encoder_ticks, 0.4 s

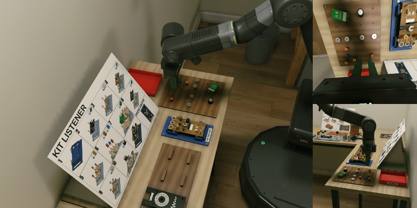R joints 69 45 63 0 71 15, 212 -583 75, 1 0 -100, 99 10 1, 18. Torso joints 369. Camera 978 -239 995, -55 -31 -78, -41 91 -8
2837,2564,2764,2053,2861,2213,18,369

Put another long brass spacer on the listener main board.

2884,2597,2762,2051,2830,2166,18,369
